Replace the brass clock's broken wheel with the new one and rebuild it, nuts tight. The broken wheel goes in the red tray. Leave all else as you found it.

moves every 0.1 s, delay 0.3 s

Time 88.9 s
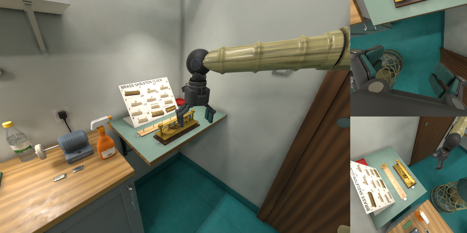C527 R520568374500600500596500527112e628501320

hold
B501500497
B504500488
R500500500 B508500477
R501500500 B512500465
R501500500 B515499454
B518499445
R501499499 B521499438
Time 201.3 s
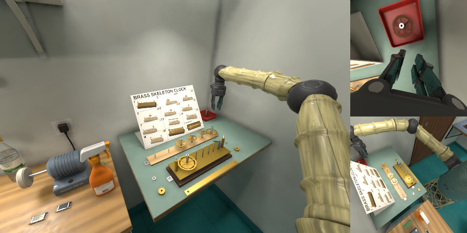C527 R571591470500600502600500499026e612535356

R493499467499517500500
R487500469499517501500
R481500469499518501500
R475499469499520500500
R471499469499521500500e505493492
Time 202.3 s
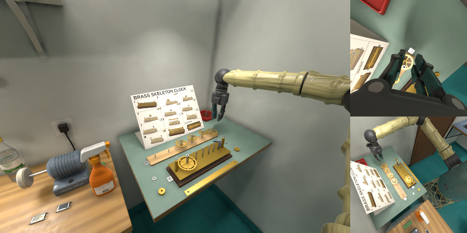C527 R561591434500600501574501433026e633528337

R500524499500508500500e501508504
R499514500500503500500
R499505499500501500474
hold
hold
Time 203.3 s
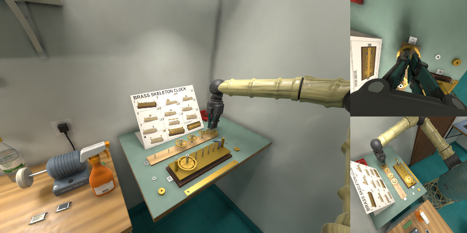C527 R555603428500600501553500415007e633529337

R500475500
R499464499e499490495
R499457499e498489495
R498456497e497487494
R496464492
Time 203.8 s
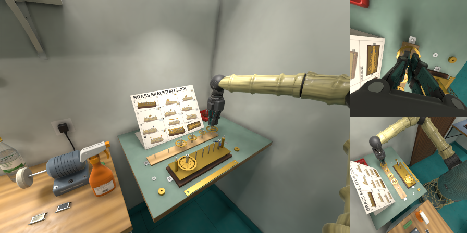C527 R555596428500600501553501415006e633527336

R492474486
R487485477
R483493469
R479497462e508497490
R476498457e508498490
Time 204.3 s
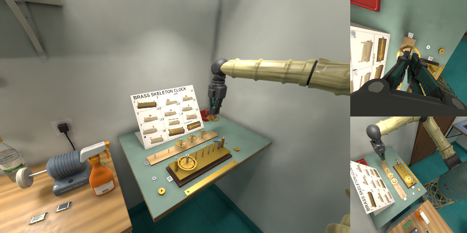C527 R553577423500600501553501415006e632520333

R475500454e507497490
R475500454e505495490
R475499455e503494492
R474499454
R474499453
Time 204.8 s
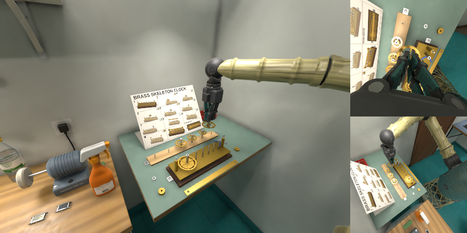C527 R541576401501600501553501415006e636517327

R475500454
R477500459e498493496
R480503465e498496499
R486510475499500501500
R492515486
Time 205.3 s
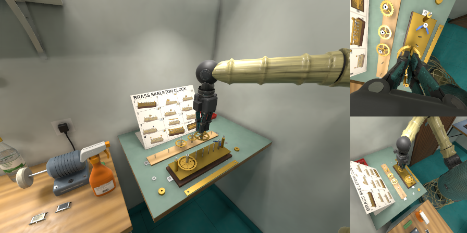C527 R529576376501600501553501415006e636512322

R496513494
R499508498
hold
hold
hold
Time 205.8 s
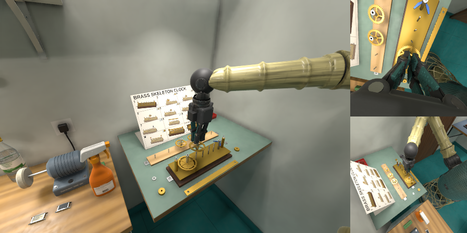C527 R524582366500600501553500415006e635511322

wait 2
R499501500
R499503500
R500504500
R500505500
R500505500
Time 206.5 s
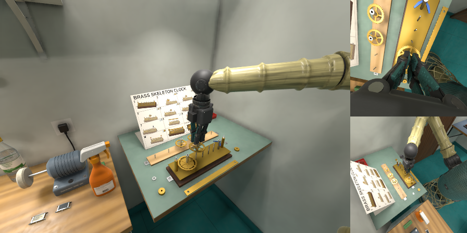C527 R524582367500600501553501415006e635511323

R499505499
R499505499
R499505500
R500504500
R500504499
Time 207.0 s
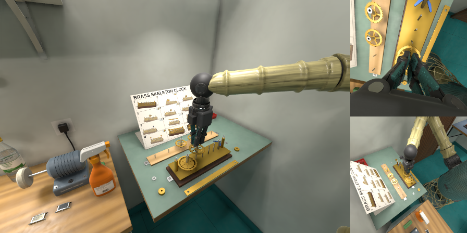C527 R524586367500600501553500415006e635512323

R499505499e501504503
R499505500
R500505500
R500504500
R500504500
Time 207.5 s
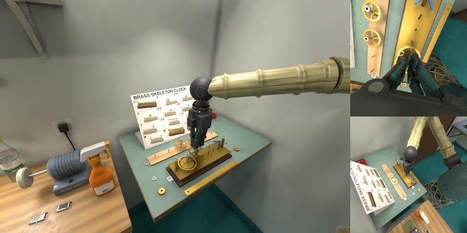C527 R524589367500600501553501415006e635513324

R499505500
R499505500
R500505500
R500505499
R500505500
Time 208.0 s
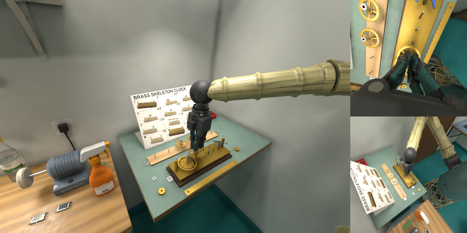C527 R524591367500600500553500415006e635514325

R499505500
R499505500
R500505500
R500504499
R500504499
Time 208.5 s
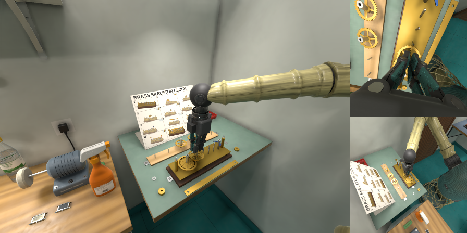C527 R523594367500600500553500415006e635514326

R499505500e500504503
R499504500
hold
hold
R500500500500500500520
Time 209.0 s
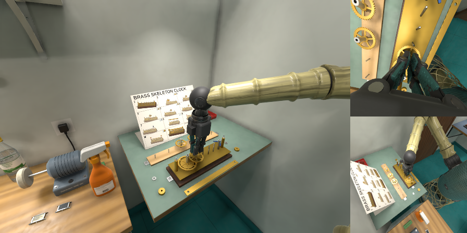C527 R523597367500600500553500415006e635515327

hold
hold
hold
R499498499
R499493499
R500486500
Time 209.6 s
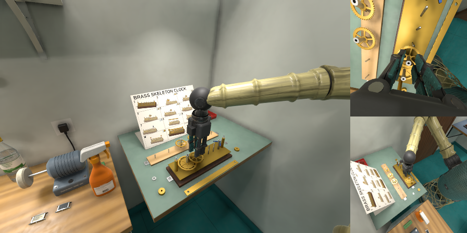C527 R524597367500600500553500415026e635516327

R499479501
R498475502e499494496
R495479507
R493485514
R488493522
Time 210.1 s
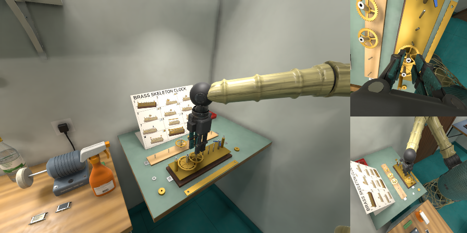C527 R523592367500600501553501415026e635514325

R484497530e478494516
R480500537e473496521
R478501540e470496522
R479500537e471496520
R483501532e476499517
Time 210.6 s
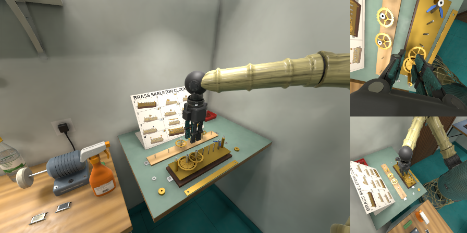C527 R518585376500600500553500415026e628510329

R488506523e483502514
R492514516e489504511
R496524508e494507510
R498531503e498510509
R499530500e499510507
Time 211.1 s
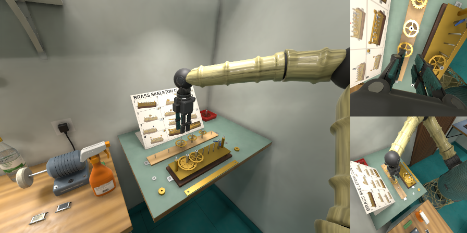C527 R509585393500600500553500415026e614509339

R500526500e499508506
R500517499e500506504
R500508499
R500503499
hold
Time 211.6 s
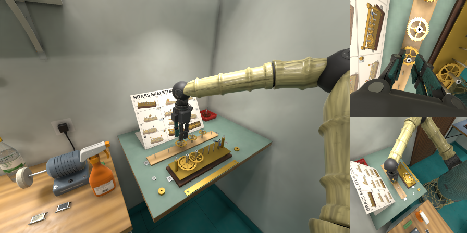C527 R507600397500600500553500415026e611513344

hold
R499499500500500500474
hold
hold
hold
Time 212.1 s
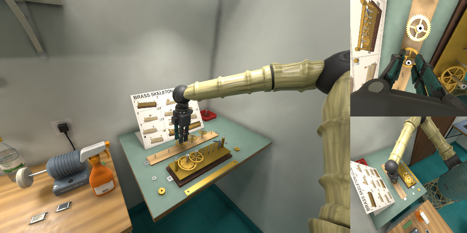C527 R507603397500600500553500415026e611514344

hold
R500499500
hold
hold
hold
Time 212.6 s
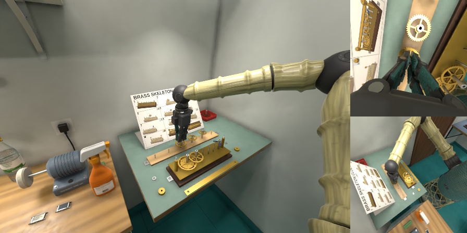C527 R507603397500600500553500415006e611514344

R500495500
R499488500
R499476499
R500466499e502490492
R500460499e502490492
R500461499e501489491
R502469497e502491491
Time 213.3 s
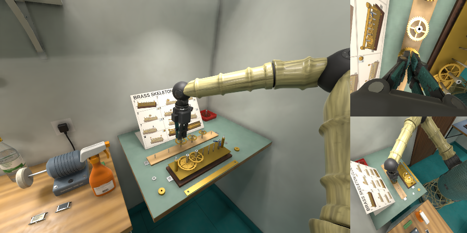C527 R507597397500600500553500415006e611512342

R505476495e505493491
R509483490e510496490
R514487485e516499487
R521493478e524503484
R527497473e531506480
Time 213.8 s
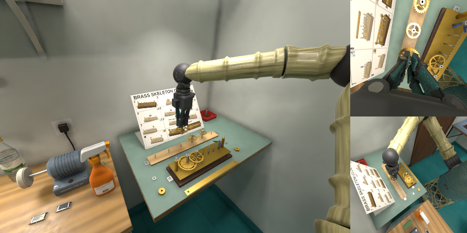C527 R509580395500600500553501415006e614507338

R532499468e536510477
R533500467e537513476
R528501471e531513479
R521504477e523512485
R513510485
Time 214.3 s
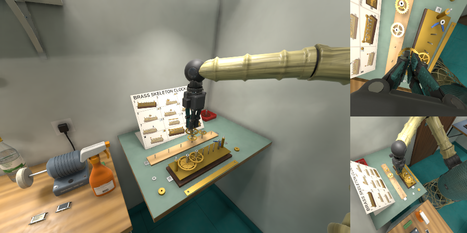C527 R521576383499600501553501415006e628509328

R507514491
R503512497
R501507499
hold
hold
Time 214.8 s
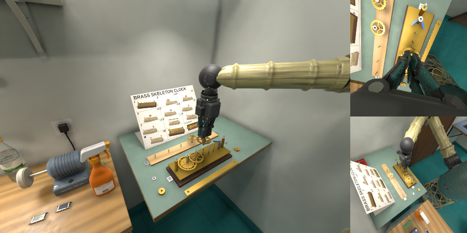C527 R532580372500600501553501415006e640516320

R499500500
hold
hold
hold
R499500500
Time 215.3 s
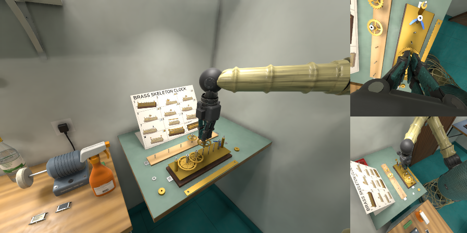C527 R532582372500600500553500415006e641516321

R499502500
R499504500
R500505500
R500505499
R500505499
R499505500
R499505500
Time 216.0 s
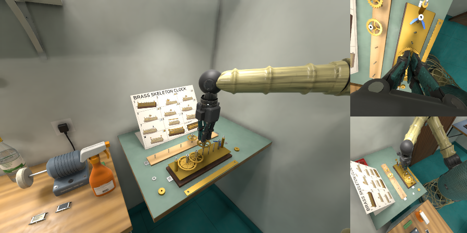C527 R532584372500600500553500415006e640516321

R500505499
R500505499e502505502
R499504500
R499505500
R499505500
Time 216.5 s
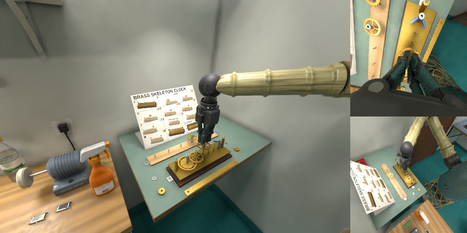C527 R532587372500600500553500415006e641517321

R500504500
R500504500
R499505500
R499505499
R499504500
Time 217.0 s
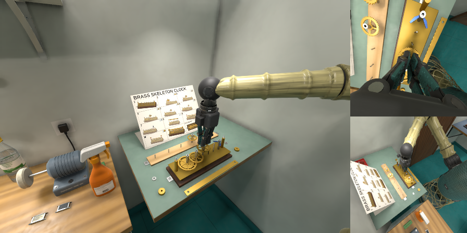C527 R532590372500600500553500415006e641518322

R500504500
R500505500
R499505500
R499505500
R499505500
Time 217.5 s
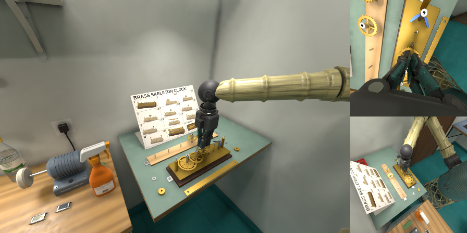C527 R532593372500600500553500415006e641519323

R500505500
R500505500e501505502
R499505500
R499504500
hold
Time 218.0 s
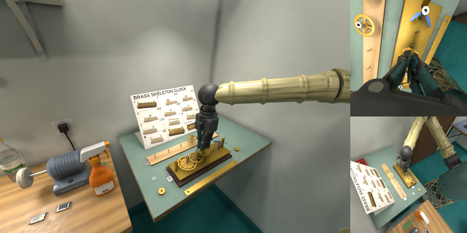C527 R532596372500600500553500415006e641520324

hold
hold
R499500500500500500520
hold
hold
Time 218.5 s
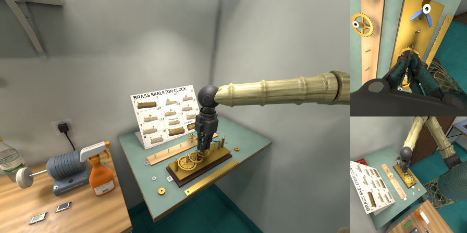C527 R532597372500600500553500415006e641521324

R500500499
R500496499
R500489500
R499482500
R499476501e499494496
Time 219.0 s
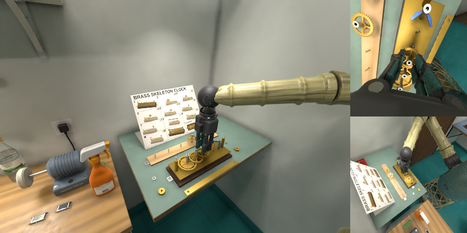C527 R532597372500600500553500415026e641521324

R498476506e497494498
R497482513e493493502
R494490521e488493508
R492496531e483494514
R490499540e479495518
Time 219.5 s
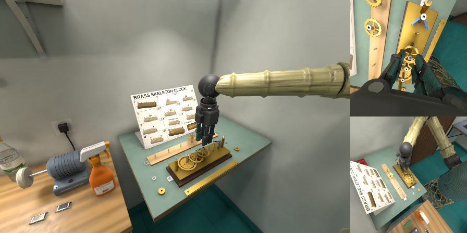C527 R531587374500600500553501415026e640518323

R489500546e475495521
R489500545e475496521
R490501539e478498518
R492504530e483500515
R494509522e488502512
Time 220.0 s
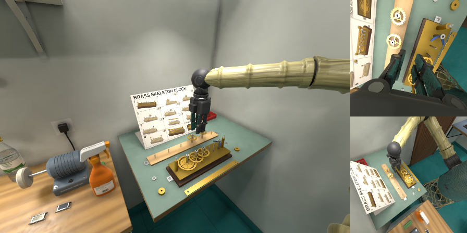C527 R527585391500600500553500415026e630514330

R497517513e494505509
R499527506e498509507
R500531502e500510506
R499530500e501510506
R499523499e501507505
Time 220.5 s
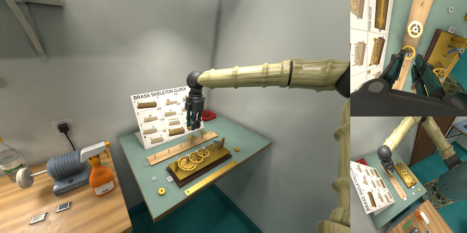C527 R523591407500600500553500415026e621515338

R499513499e501504503
R500505499
hold
R500500500
R499499500500500500474
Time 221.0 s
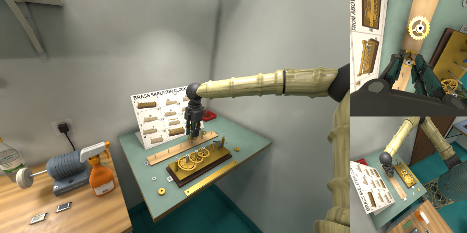C527 R523603407500600500553500415026e621520342

hold
hold
hold
hold
hold
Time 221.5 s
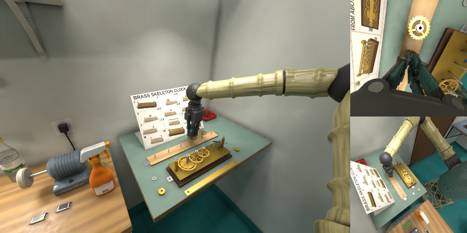C527 R523603407500600500553500415007e621520342

R500495500
R500488500
R499475499
R499465499e500490492
R499461499e500490492
R500461499e500489492
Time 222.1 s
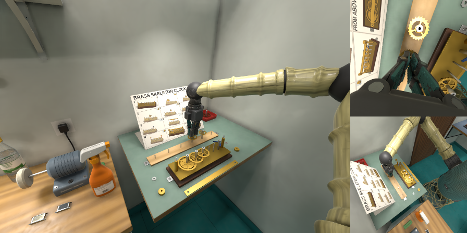C527 R523602407500600500553500415006e621519341

R502467496e501490492
R504475492e505493491
R507483486
R509489481
R513494474
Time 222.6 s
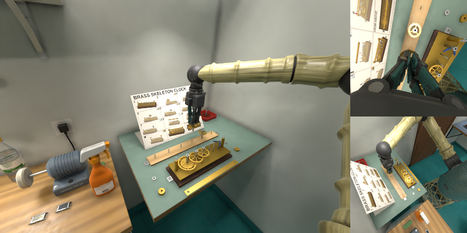C527 R524582406500600500553500415006e622513336

R517497468e526507481
R521499462e531511478
R522500460e532512477
R518501465e527512480
R513504473
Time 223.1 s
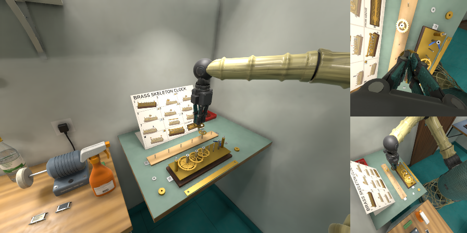C527 R530576394500600501553501415006e631513328

R508510483
R504514491
R501513496
R500507499
R500502499
